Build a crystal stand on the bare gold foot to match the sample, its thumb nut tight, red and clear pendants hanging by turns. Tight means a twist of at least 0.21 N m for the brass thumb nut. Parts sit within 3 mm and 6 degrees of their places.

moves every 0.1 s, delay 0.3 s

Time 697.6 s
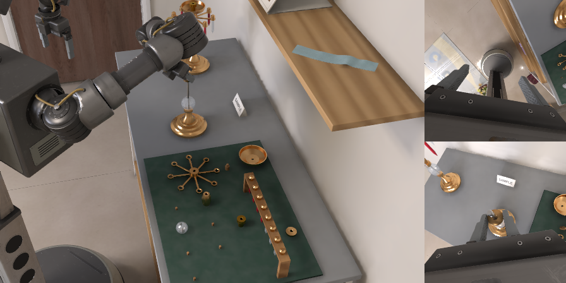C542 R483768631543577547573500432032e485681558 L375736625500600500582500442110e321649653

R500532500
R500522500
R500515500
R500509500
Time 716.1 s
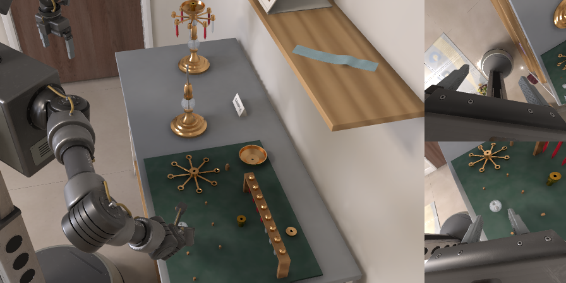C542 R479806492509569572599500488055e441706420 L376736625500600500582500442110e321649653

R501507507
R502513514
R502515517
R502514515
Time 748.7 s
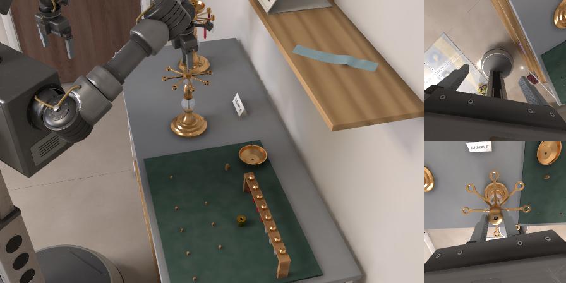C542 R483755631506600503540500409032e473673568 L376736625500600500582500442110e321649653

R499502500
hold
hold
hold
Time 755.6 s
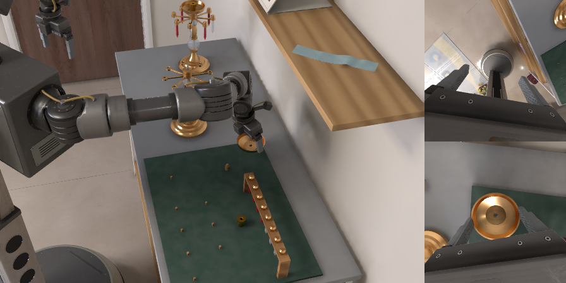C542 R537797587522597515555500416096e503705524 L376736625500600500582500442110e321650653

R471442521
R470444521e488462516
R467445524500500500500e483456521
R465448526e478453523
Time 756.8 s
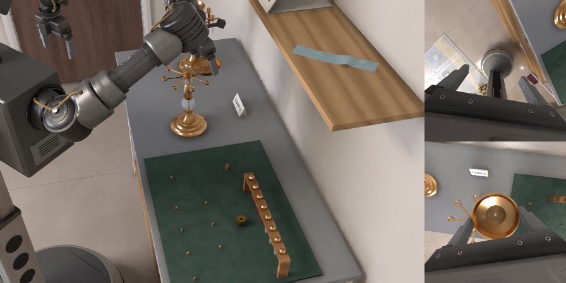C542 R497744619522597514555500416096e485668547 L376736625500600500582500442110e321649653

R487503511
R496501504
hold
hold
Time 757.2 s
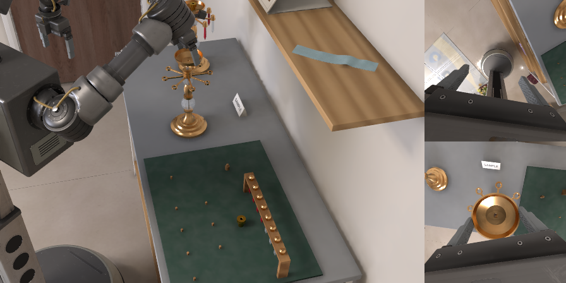C542 R484744631522597514555500416096e475667560 L376736625500600500582500442110e321649653

hold
hold
hold
hold
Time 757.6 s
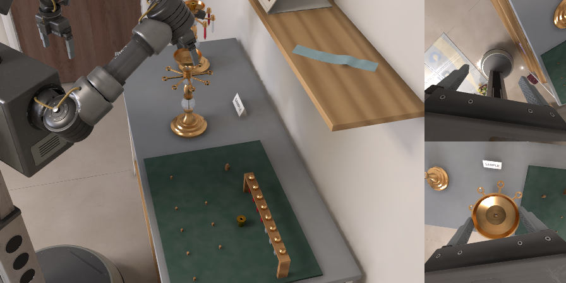C542 R484745631522597514555500416096e475667562 L376736625500600500582500442110e321649653

hold
R499504499
R499508499
R499511499
R500510500
hold
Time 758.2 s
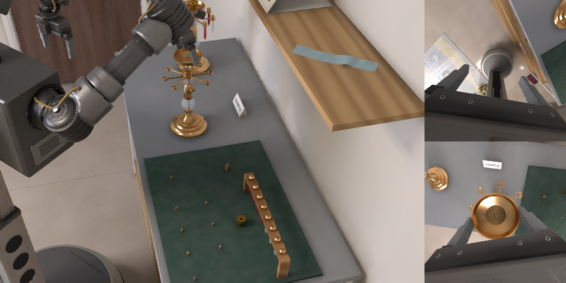C542 R483746631522597514555500416096e475668562 L376736625500600500582500442110e321649653

R500502500
hold
hold
R500503500
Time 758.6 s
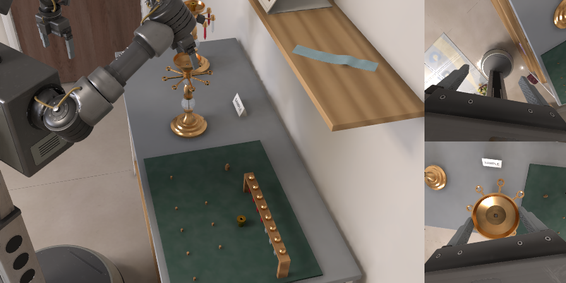C542 R483749631522597514555500416096e476670562 L376736625500600500582500442110e321649653

R500507500
R500509500
R500508500
hold
R499502500
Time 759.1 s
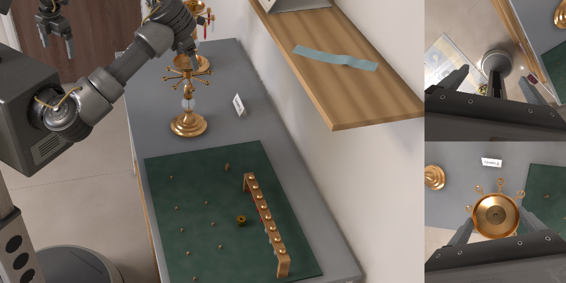C542 R483751631522597514555500416096e476670562 L376736625500600500582500442110e321649653

hold
hold
R500500500500500500514
hold
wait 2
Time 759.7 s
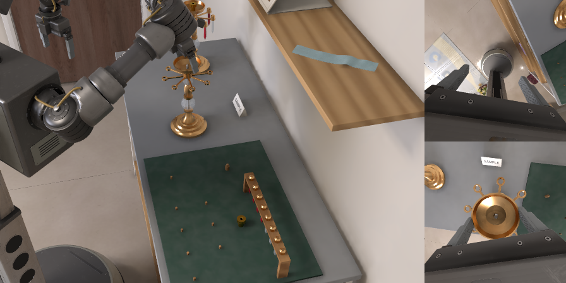C542 R483752631522597514555500416096e477672563 L376736625500600500582500442110e321649653

hold
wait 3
R497489498
R495478496500500500495
R495472491499501501500e493477490
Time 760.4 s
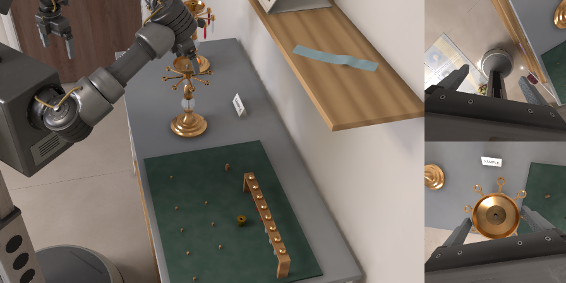C542 R483753631522597514555500416110e477672563 L376736625500600500582500442110e321649653

R497475483498502502476e494475486
R501482471497504505500e503481478
R506490459495506508475e513489470
R512501449494508510500e518492463
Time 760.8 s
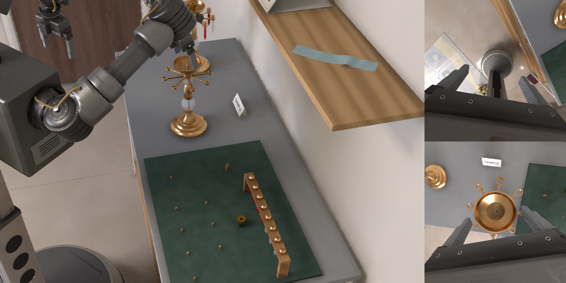C542 R482746630521597514554500416105e476667561 L376736625500600500582500442110e321649653

R516510445494507510485e522498460
R518521444496506508500e527509458
R519528448497504505497e529517459
R521536451498503502500e528522460
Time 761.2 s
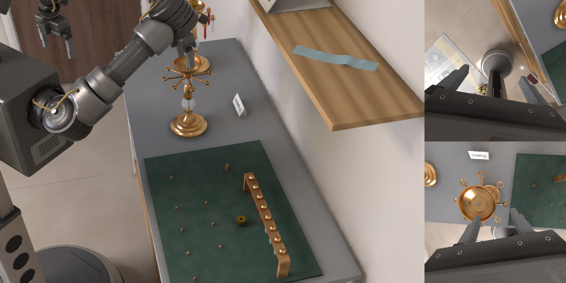C542 R483741615513599507548500412065e479661549 L376736625500600500582500442110e321649653

R522540454e525523462
R523542456500501499500
R522543458501500498503
R522543460502500497500e521537462
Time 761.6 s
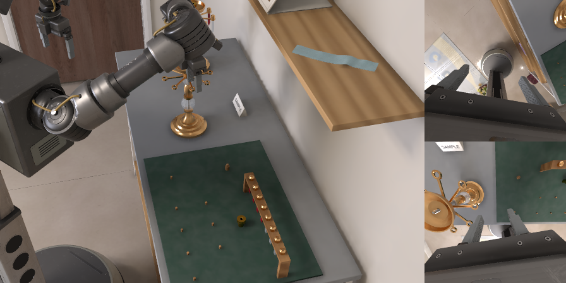C542 R491752594506600503542500409054e490666532 L376736625500600500582500442110e321649653

R522544460502499496506e519540461
R523545460502499496500e516544460
R523545460501499496500e512543459
R522544459501499497500e508545457
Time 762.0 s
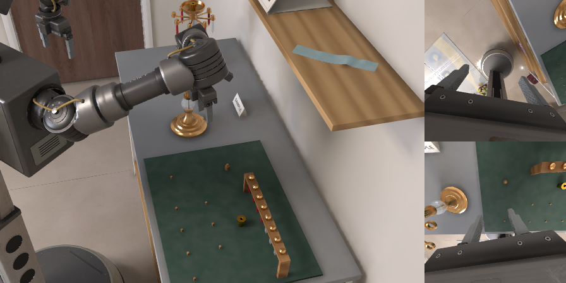C542 R500771574508600504542501409060e500683513 L376736625500600500582500442110e321649653

R522542459501499497500e503539458
R522540457501500498500e499537456
R521538456500501500497e496533458
R518531457499501502500
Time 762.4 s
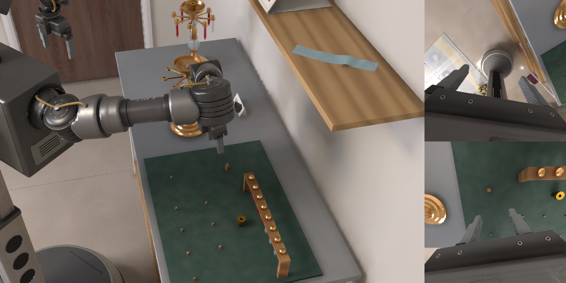C542 R508787560512599506543500410060e503696500 L376736625500600500582500442110e321649653

R516523458498501504500
R514512456497502506493
R514506450496503508490
R516500447497502508500
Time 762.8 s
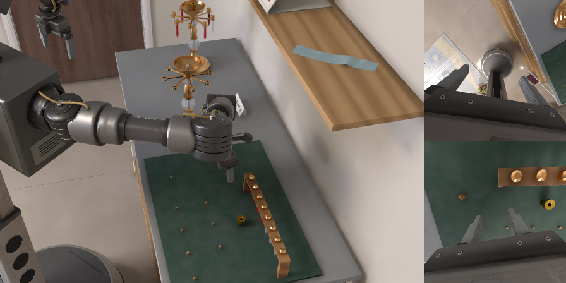C542 R516803543512599506543500410057e501709484 L376736625500600500582500442110e321649653

R518498448498501506500
R516497457
R511497469499501501500
R506497484
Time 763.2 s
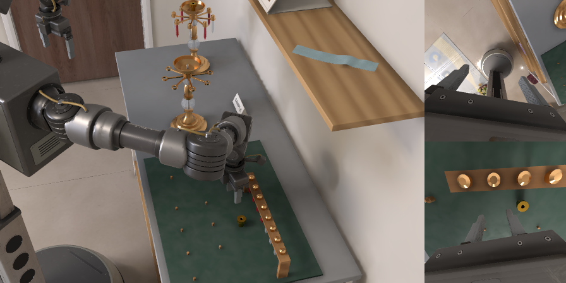C542 R522806523503600502540500408047e497712472 L376736625500600500582500442110e321649653

hold
hold
hold
hold
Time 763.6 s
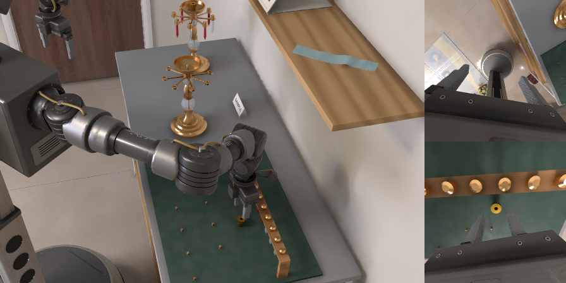C542 R527805510500600501539501408047e494713464 L376736625500600500582500442110e321649653

R500510500
R500520500
R500524501
R501521501
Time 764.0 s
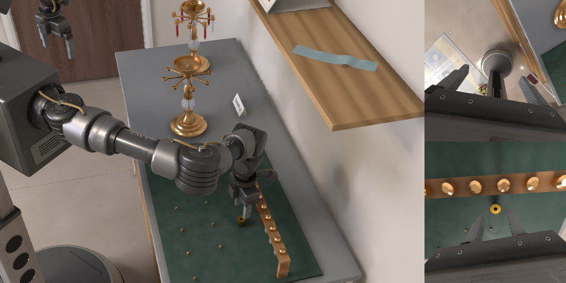C542 R527805510500600500539501408047e494713464 L376736625500600500582500442110e321649653

R500518500
R500515499
R500509499
R500503500
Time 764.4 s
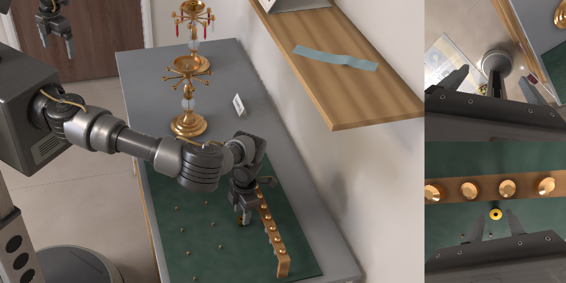C542 R527813510499600500539500408047e495714467 L376736625500600500582500442110e321649653

hold
R499499500500500499460
R500499500500500500460
R500500500500500500460
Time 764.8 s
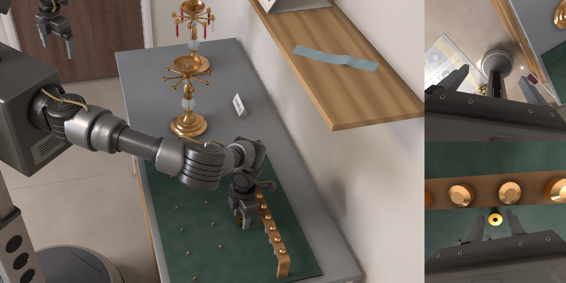C542 R527817510500600500539500408047e496715469 L376736625500600500582500442110e321649653

R500500500500500500472
hold
hold
R500491500
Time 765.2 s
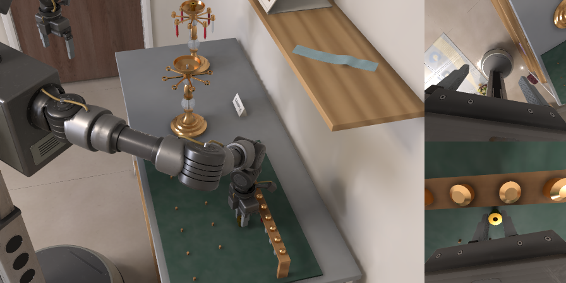C542 R527817510500600500539500408027e496715469 L376736625500600500582500442110e321649653

R499482502500499500500
R497478509500495500500
R494482518500491500500
R489490532499484500500
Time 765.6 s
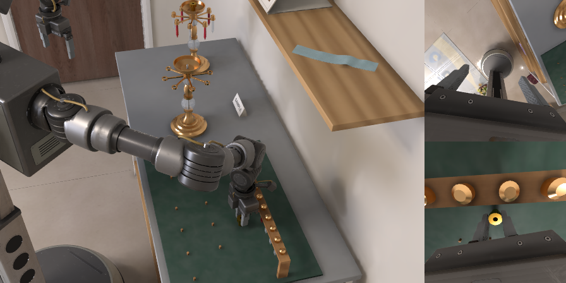C542 R527815510500600500539500408027e496715468 L376736625500600500582500442110e321649653

R485496545499478500500
R482502554500472500500
R481503558500470501500
R479498559500467501500
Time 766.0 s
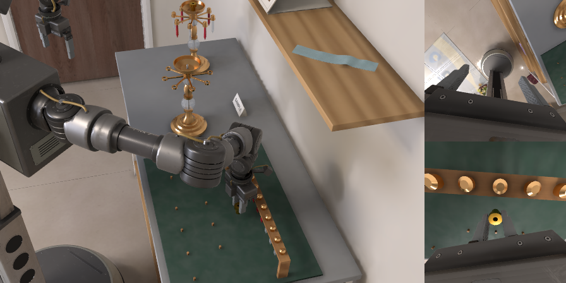C542 R524809519500600500554500416027e496713470 L376736625500600500582500442110e322649653

R479489559501466500500
R479478556501465500500
R479470552500465500500
R480462548500465500500
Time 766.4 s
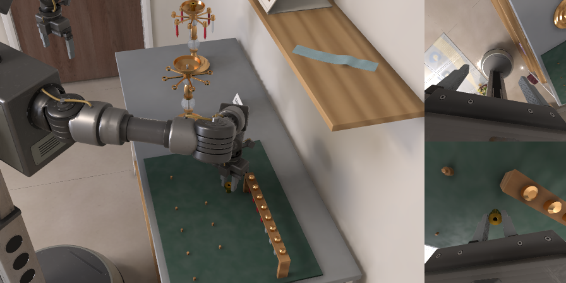C542 R517809542500600499584500446027e503712488 L376736625500600500582500442110e321649653

R481458545500466501500
R482455541500468501500e495466537
R483452539500468500500e492461535
R484449537500469500500e488455533
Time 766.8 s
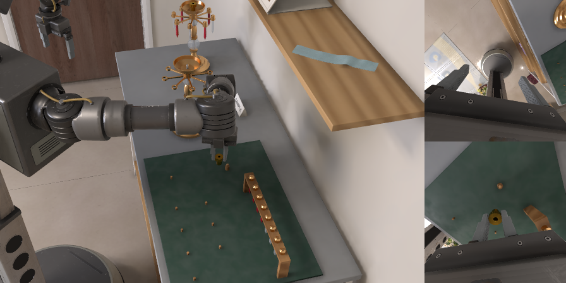C542 R509797563501600500600499493027e505706505 L376736625500600500582500442110e322649653

R484449535500469500500e486458531
R484449536500469500500e484461531
R483450536500468500500e479460532
R483451538500468501500e474458533
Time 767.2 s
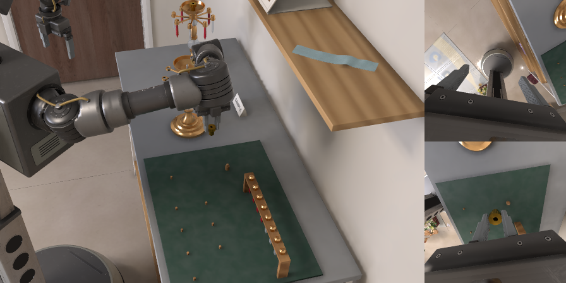C542 R503777579500600500593500536027e502692519 L376736625500600500582500442110e321649653

R483451539500467500500e472461533
R483455541500466500500e471468536
R483461541500466500500e469474537
R484469544500466500500
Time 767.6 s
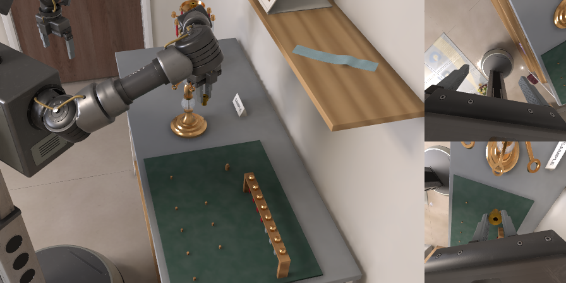C542 R497757594500600500568500573027e494675532 L376736625500600500582500442110e321649653

R484478545500468500500
R482489549501471500500
R481499549501476500500
R484507540500485500500
